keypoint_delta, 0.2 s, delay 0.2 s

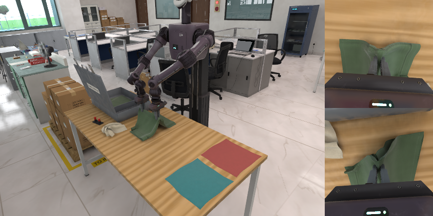R -198 755 1507, 0 100 0, 77 0 64, 9. L -78 755 1366, 0 100 0, -76 0 -65, 8. Base. Camera 1674, -2 44 90, 100 5 0

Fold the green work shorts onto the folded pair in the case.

R500490500503501504496500498 L500490500504501502497501496 B500500500
